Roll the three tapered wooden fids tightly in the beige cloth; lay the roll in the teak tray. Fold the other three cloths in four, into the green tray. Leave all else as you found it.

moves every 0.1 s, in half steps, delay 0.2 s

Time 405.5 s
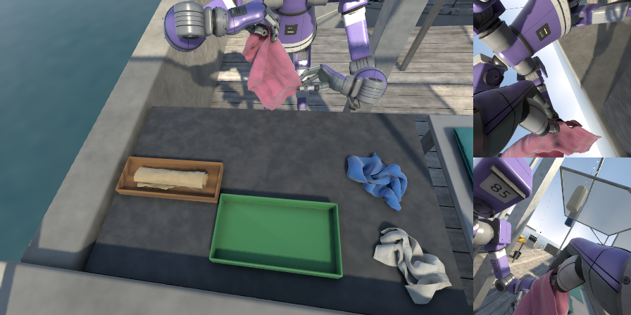C558 R510601412559578520579439508000t514547622i521554625m504553624r487550622e442620453 L537656417402513484518517403000t514464626i520449626m504450625r487453621e608683461

hold
hold
hold
hold
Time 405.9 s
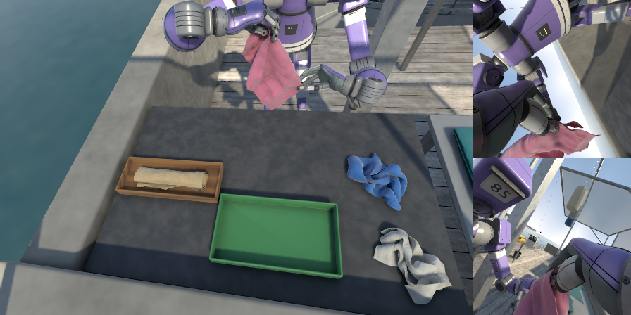C558 R510601412559578520579439508000t514547622i521554625m504553624r487550622e442620453 L537656417402513484518517403000t513462625i523450626m505451625r487453621e608683461

hold
hold
hold
hold
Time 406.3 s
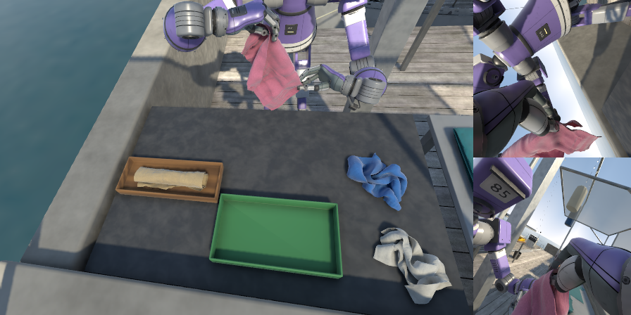C558 R510601412559578520579439508000t514547622i521554625m504553624r487550622e442620453 L537656417402513484518517403000t513462625i523450626m505450625r487453621e608683461

hold
hold
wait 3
R501502486500504500500 L500498500508502503500
R504504472498508500500 L502496500516502507500
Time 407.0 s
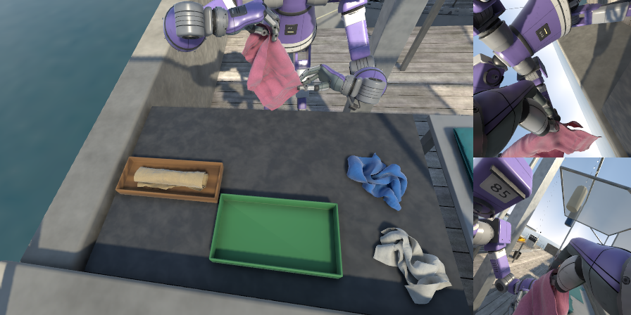C558 R510601412559578520579439508000t514547622i521554625m504553624r487550622e442620453 L537656417402513484518517403000t513462625i523450626m505450625r487453621e608683461

R505508458498512502500 L504494498523500510500
R505512452498516502500 L504492496529500512500
R506514450498518502500 L504492496533500512500
R506516450498520502500 L502492496533500512500
